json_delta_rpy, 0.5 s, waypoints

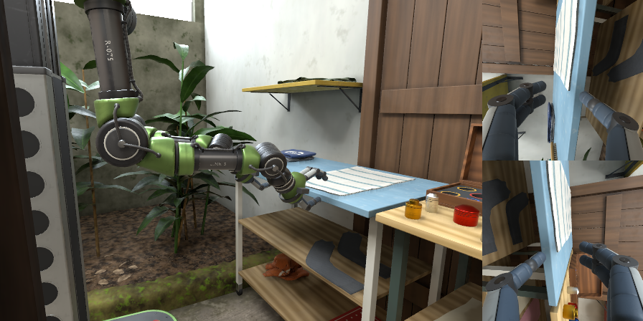R 629 -196 832, 95 26 -18, 18 5 98, 50, tips 0 -34 145, 12 33 147, -12 33 147. L 597 36 833, 98 3 -18, -18 0 -98, 50, tips 0 34 146, 12 -33 147, -12 -33 147. Base. Camera 95 -903 1073, 36 92 -18, 93 -37 0

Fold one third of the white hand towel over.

{"right": {"position": {"x": 57.1, "y": 7.2, "z": -40.5}, "rotation": {"roll": 3.2, "pitch": -12.1, "yaw": -0.9}, "thumb": {"thumb_x": 0.0, "thumb_y": -0.1, "thumb_z": 0.0}, "index": {"index_x": 0.0, "index_y": 0.1, "index_z": -0.1}, "middle": {"middle_x": 0.0, "middle_y": 0.1, "middle_z": -0.1}}, "left": {"position": {"x": 53.4, "y": 6.5, "z": -41.1}, "rotation": {"roll": 0.2, "pitch": -12.2, "yaw": -0.7}, "thumb": {"thumb_x": 0.0, "thumb_y": 0.1, "thumb_z": 0.0}, "index": {"index_x": 0.0, "index_y": -0.1, "index_z": -0.1}, "middle": {"middle_x": 0.0, "middle_y": -0.1, "middle_z": -0.1}}}
